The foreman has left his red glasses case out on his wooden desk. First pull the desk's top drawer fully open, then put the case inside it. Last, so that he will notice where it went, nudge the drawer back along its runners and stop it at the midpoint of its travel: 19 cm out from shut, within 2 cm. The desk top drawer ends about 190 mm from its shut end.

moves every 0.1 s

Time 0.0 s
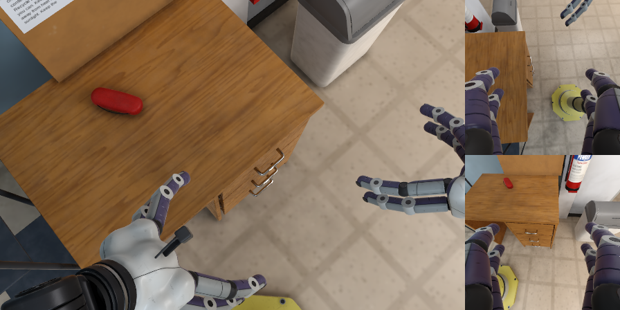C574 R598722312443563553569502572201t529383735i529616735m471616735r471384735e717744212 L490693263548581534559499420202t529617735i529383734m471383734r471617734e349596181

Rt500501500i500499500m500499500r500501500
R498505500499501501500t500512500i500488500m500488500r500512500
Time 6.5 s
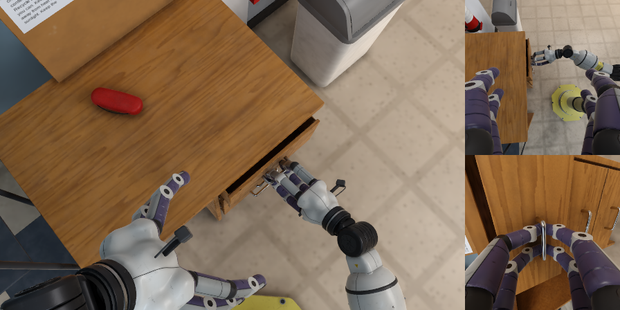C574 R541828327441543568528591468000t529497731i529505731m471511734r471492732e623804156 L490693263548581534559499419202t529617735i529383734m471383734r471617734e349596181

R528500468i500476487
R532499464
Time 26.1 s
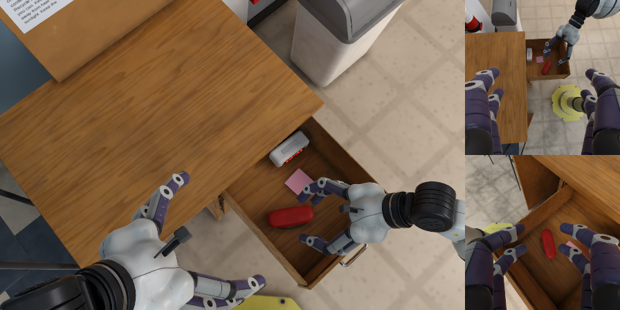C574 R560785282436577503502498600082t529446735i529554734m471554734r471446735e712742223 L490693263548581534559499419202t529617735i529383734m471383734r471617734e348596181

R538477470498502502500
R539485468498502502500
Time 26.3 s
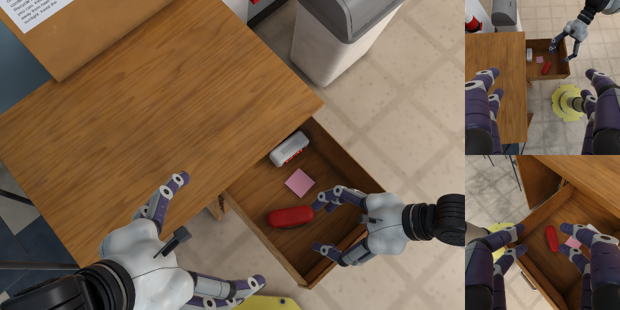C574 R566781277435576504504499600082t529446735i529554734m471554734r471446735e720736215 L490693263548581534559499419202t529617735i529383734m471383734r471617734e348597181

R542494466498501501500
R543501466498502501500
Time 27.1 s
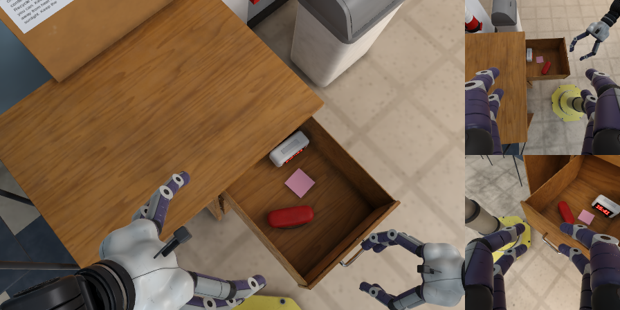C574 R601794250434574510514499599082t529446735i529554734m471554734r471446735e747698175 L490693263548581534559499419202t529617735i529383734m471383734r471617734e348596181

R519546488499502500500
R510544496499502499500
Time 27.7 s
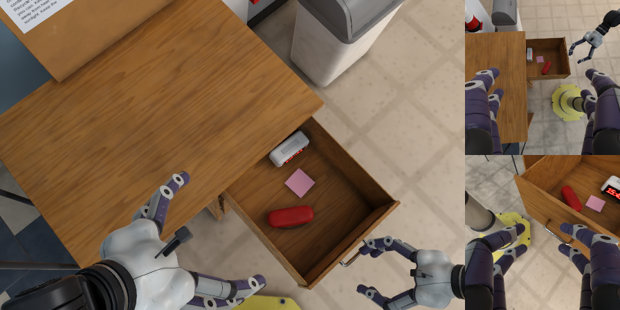C574 R604813248433574510516500599082t529446735i529554734m471554734r471446735e746704173 L490693263548581534559499420202t529617735i529383734m471383734r471617734e349596181

hold
hold
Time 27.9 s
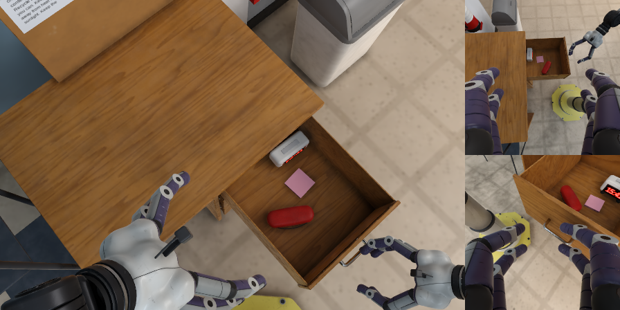C574 R605813248434574511516500599082t529446735i529554734m471554734r471446735e746704173 L490693263548581534559499420202t529617735i529383734m471383734r471617734e349596181

R496500504
R492500509
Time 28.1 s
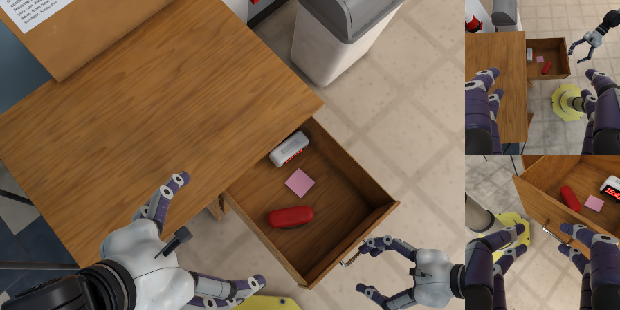C574 R603813250434574511516500599082t529446735i529554734m471554734r471446735e746705173 L490693263548581534559499420202t529617735i529383734m471383734r471617734e349596181

R490500512
R490500512
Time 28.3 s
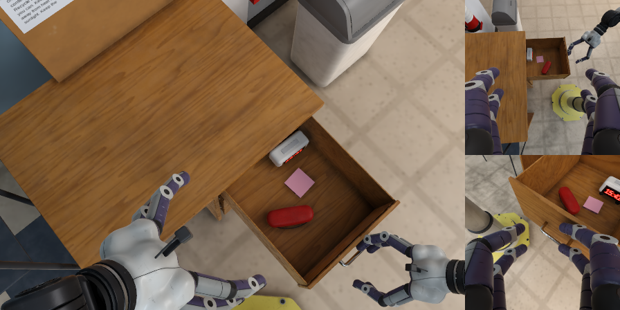C574 R602813252434574511517500599079t529446735i529551734m471554734r471446735e745709175 L490693263548581534559499420202t529617735i529383734m471383734r471617734e349596181

R488500512
R486500514
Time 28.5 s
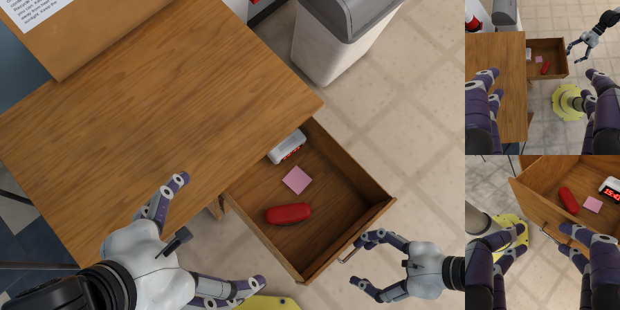C574 R599813255434574511517500599079t529446735i529551734m471554734r471446735e743712176 L490693263548581534559499420202t529617735i529383734m471383734r471617734e349596182

R485500516i500504501
R483500518
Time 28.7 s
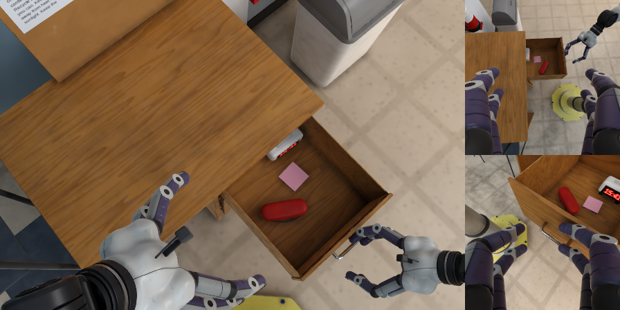C574 R596813258434574511517500599079t529446735i529551734m471554734r471446735e742716179 L490693263548581534559499420202t529617735i529383734m471383734r471617734e349596181

R481500521i500505501
R479500523i500505501
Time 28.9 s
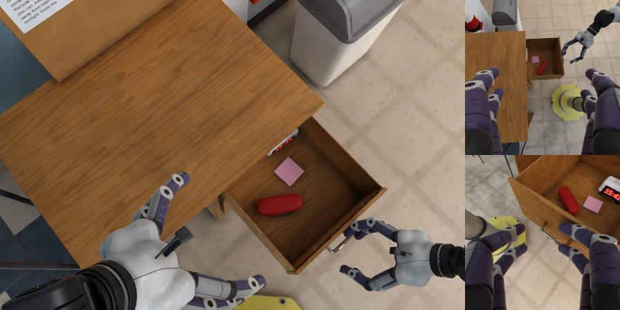C574 R592813263434574511517501599079t529446735i529551734m471554734r471446735e739722182 L490693263547581534559499420202t529617735i529383734m471383734r471617734e349596181

R477500525i500506501
R476500526i500506501
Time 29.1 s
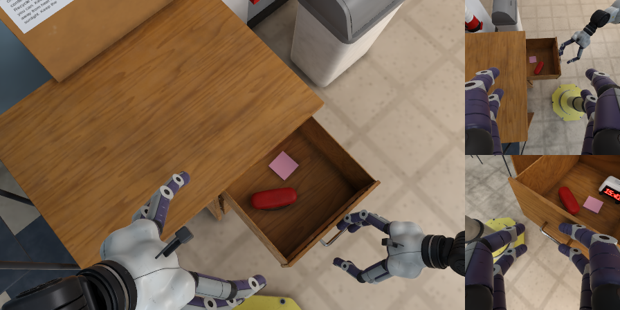C574 R588813268434574511517501599079t529446735i529552734m471554734r471446735e735729186 L490693263547581534559499420202t529617735i529383734m471383734r471617734e349595181

R477500526i500507501
R477500525i500507501
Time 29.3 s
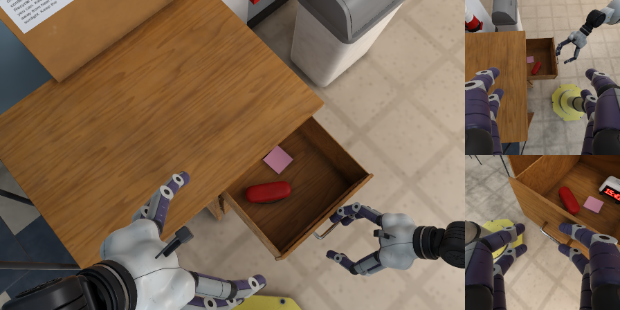C574 R583813274434574510516501599079t529446735i529551734m471554734r471446735e731734191 L490693263547581534559499420202t529617735i529383734m471383734r471617734e349595181

R478500524
R481500521i500508501
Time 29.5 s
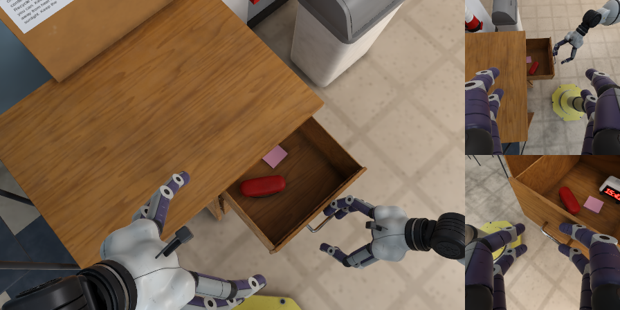C574 R579813279434574510516501599080t529446735i529552735m471554734r471446735e727739196 L490693263547581534559499420202t529617735i529383734m471383734r471617734e349595181

R483500519
R485500517i500508501
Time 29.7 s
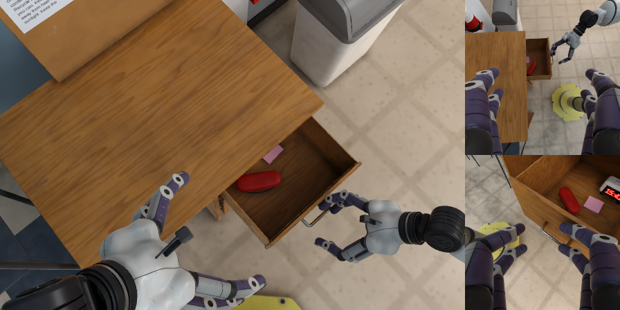C574 R575813282434574510516501599081t529446735i529553735m471554734r471446735e724742200 L490693263547581534559499420202t529617735i529383734m471383734r471617734e349595181

R487500514
R489500512i500508501
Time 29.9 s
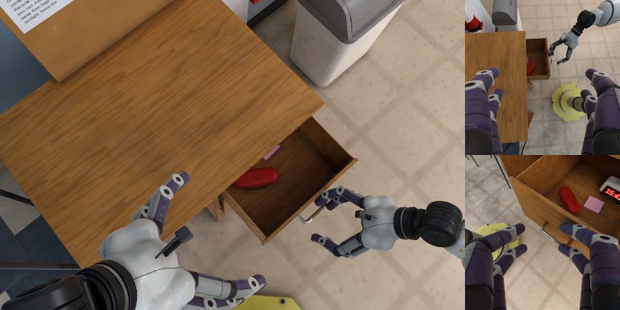C574 R573813285434574510516501599081t529446735i529553735m471554734r471446735e721745203 L490693263547581534559499420202t529617735i529383734m471383734r471617734e349595181

R492500510
R493500509
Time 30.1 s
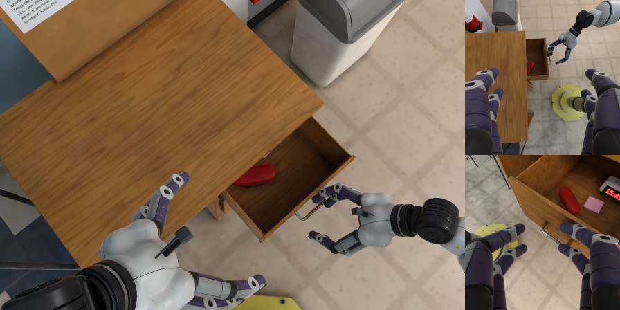C574 R571813287434574510516501599081t529446735i529553735m471554734r471446735e719746204 L490693263548581534559499420202t529617735i529383734m471383734r471617734e349596181

hold
Ri500508500
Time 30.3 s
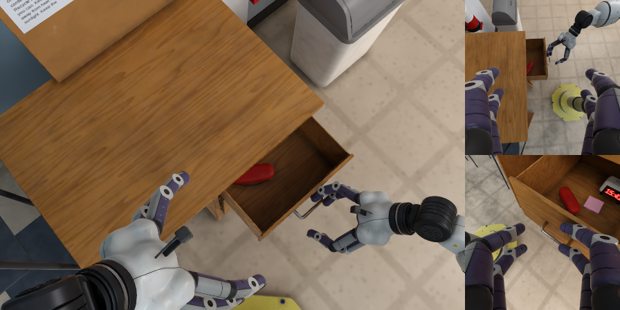C574 R570813288434574510516501599081t529446735i529554735m471554734r471446735e718747205 L490693263548581534559499420202t529617735i529383734m471383734r471617734e349596181

hold
hold
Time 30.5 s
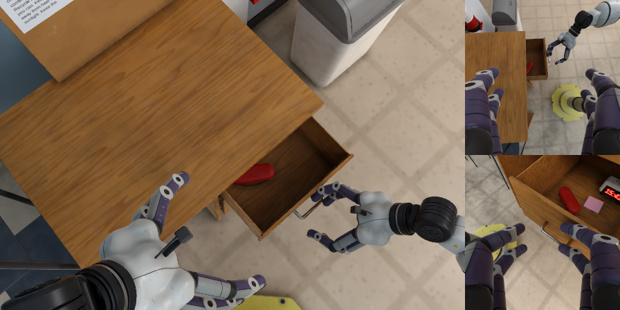C574 R571813288434574511516500599082t529446735i529554734m471554734r471446735e718747205 L490693263548581534559499420202t529617735i529383734m471383734r471617734e349596181

R505495496
R511490489
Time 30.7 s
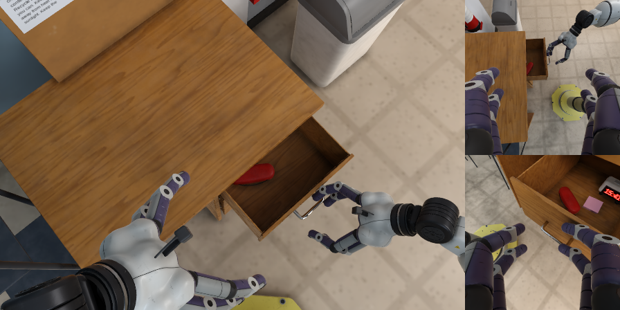C574 R572811287434574511517500599088t529446735i529560735m471554734r471446735e719746205 L490693263548581534559499420202t529617735i529383734m471383734r471617734e349596181

R517485481i500500501
R520482476i500495500
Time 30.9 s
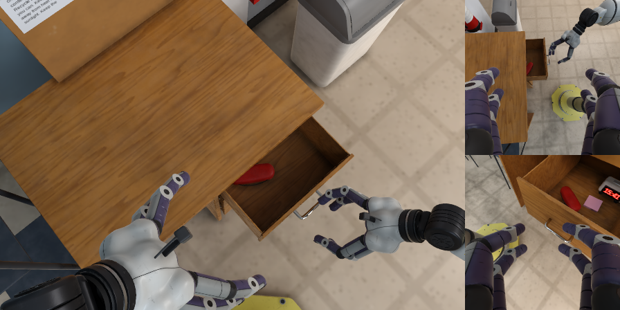C574 R576808282434574512517500599088t529446735i529560735m471554734r471446735e723742201 L490693263548581534559499419202t529617735i529383734m471383734r471617734e348596181

R522481475i500494500
R519483476i500495499
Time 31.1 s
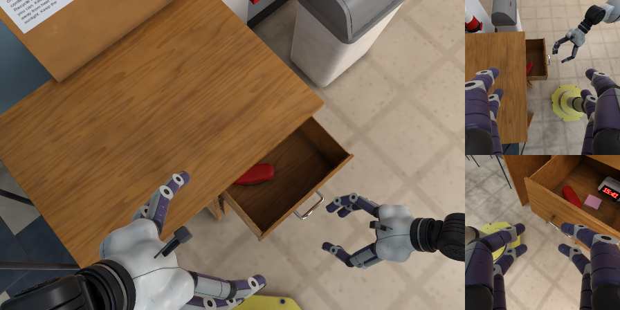C574 R581804276434574512517499598084t529446735i529556735m471554734r471446735e729736196 L490693263548581534559499419202t529617735i529383734m471383734r471617734e348596181

R515487482
R510492489
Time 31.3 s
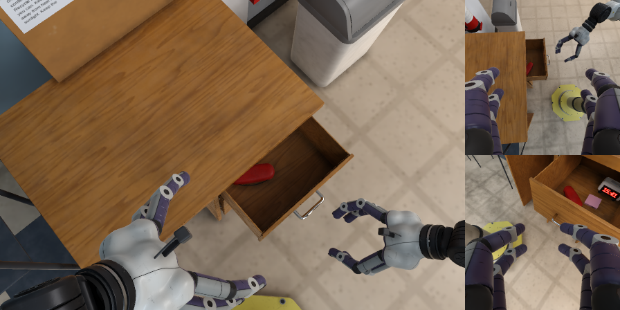C574 R584801273434574512517499598082t529446735i529554734m471554734r471446735e733731192 L490693263548581534559499419202t529617735i529383734m471383734r471617734e348596181

R505497494
hold
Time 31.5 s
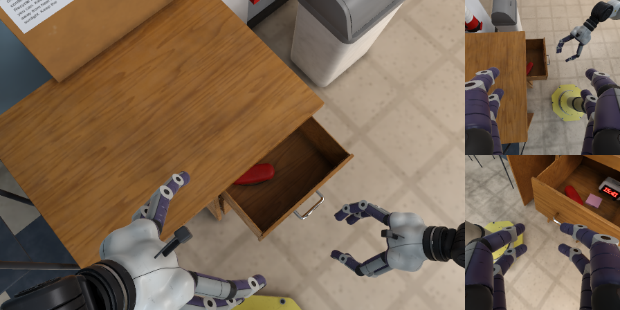C574 R584800272434574512517500599082t529446735i529554734m471554734r471446735e734729191 L490693263548581534559499419202t529617735i529383734m471383734r471617734e348596181

R499500500
hold
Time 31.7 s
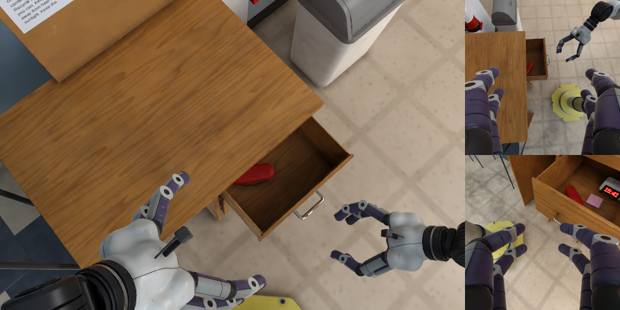C574 R584800272434574511517500599082t529446735i529554734m471554734r471446735e734729191 L490693263548581534559499420202t529617735i529383734m471383734r471617734e349596181

hold
hold
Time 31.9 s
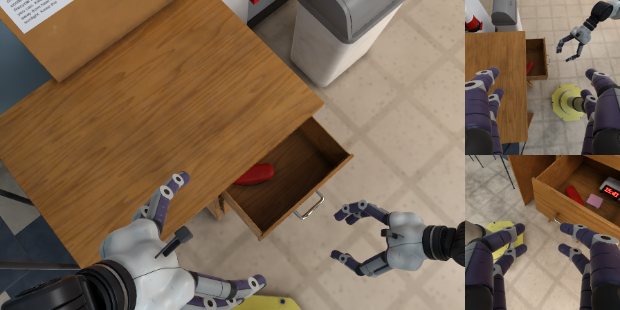C574 R584800272434574511516500599082t529446735i529554734m471554734r471446735e734729192 L490693263548581534559499420202t529617735i529383734m471383734r471617734e349596181

R500500500
hold
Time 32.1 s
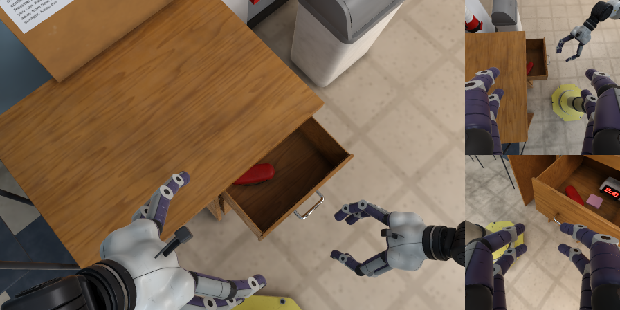C574 R584800272434574511516500599082t529446735i529554734m471554734r471446735e734729192 L490693263548581534559499420202t529617735i529383734m471383734r471617734e349596181

hold
hold
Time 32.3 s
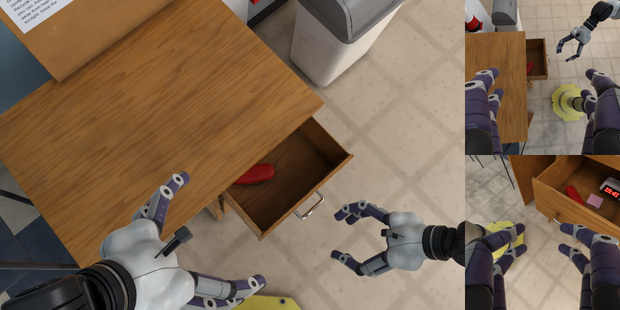C574 R584800272434574511516500599082t529446735i529554734m471554734r471446735e734729192 L490693263548581534559499420202t529617735i529383734m471383734r471617734e349596181

hold
hold
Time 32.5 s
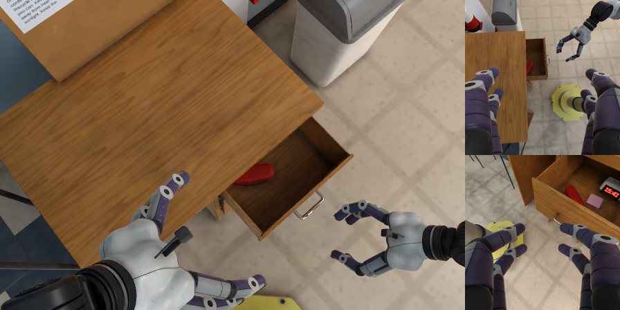C574 R584800272434574511516500599082t529446735i529554734m471554734r471446735e734729192 L490693263548581534559499420202t529617735i529383734m471383734r471617734e349596181

done
